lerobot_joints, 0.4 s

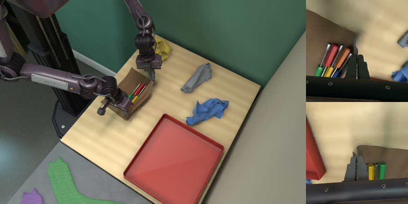R joints -5 12 -26 89 -15 -62 -48, 424 -95 861, 26 10 -96, -97 1 -26, 2. L joints 0 22 -31 92 -31 -60 -3, 427 119 878, 26 -9 -96, 90 39 21, 2. Torso joints 947. Base. Camera 799 -510 1957, -24 42 -88, 85 53 2
{"right_j1.pos": -5.1, "right_j2.pos": 12.3, "right_j3.pos": -25.8, "right_j4.pos": 89.1, "right_j5.pos": -15.0, "right_j6.pos": -61.9, "right_j7.pos": -47.7, "right_grip.pos": 2, "left_j1.pos": 0.4, "left_j2.pos": 22.4, "left_j3.pos": -30.7, "left_j4.pos": 91.9, "left_j5.pos": -31.4, "left_j6.pos": -60.4, "left_j7.pos": -2.5, "left_grip.pos": 2, "t1.pos": 946.9, "forward.pos": 0.0, "left.pos": 0.0, "turn_left.pos": 0.0}

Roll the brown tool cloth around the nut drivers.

{"right_j1.pos": -7.9, "right_j2.pos": 17.6, "right_j3.pos": -31.7, "right_j4.pos": 93.4, "right_j5.pos": -7.6, "right_j6.pos": -57.3, "right_j7.pos": -47.4, "right_grip.pos": 0, "left_j1.pos": -1.7, "left_j2.pos": 30.0, "left_j3.pos": -38.8, "left_j4.pos": 97.6, "left_j5.pos": -21.1, "left_j6.pos": -55.9, "left_j7.pos": -6.0, "left_grip.pos": 0, "t1.pos": 946.9, "forward.pos": -0.1, "left.pos": -0.1, "turn_left.pos": 0.0}
